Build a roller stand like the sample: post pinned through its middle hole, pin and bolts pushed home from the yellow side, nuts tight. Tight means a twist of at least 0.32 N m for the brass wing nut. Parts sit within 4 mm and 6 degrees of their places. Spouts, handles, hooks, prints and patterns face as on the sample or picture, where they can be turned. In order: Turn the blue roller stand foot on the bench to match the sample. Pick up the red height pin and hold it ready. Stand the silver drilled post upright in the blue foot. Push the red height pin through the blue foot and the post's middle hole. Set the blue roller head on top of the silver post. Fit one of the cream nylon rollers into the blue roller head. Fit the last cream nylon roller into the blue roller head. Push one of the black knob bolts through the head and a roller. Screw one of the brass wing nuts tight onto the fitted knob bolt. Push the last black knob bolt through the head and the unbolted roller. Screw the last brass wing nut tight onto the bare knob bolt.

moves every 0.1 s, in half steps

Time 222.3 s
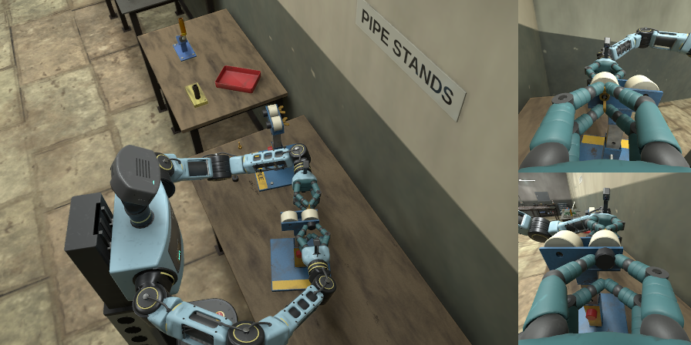C551 R517837456493517598599508506022t519482630i519520631m481505626r481495626e469798353 L516833478506500400400496494000t518506630i519493630m481493630r481507630e436845534

R496498501
Rt499527486i501458472m500476483r500524483
Ri501458472r500523483
Rt500528486i501457471m500475482r500525482 L499498497
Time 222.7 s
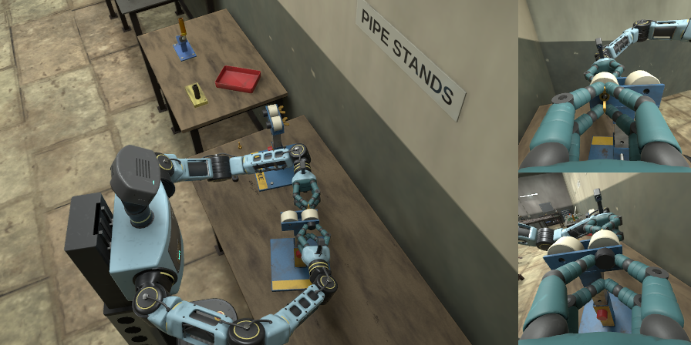C551 R516837456491517598598517506022t518482630i519520631m481505626r481495626e469797354 L516833478506500400400505494000t518507630i519493630m481493630r481507630e436845534

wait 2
Rt500518493i501471486m500484490r500516490
R498500499t500503499i500495498m500497498r500503498
Rt500498500i500502500m500502500r500498500
Rt500497500i500504500m500503500r500497500 L498498499
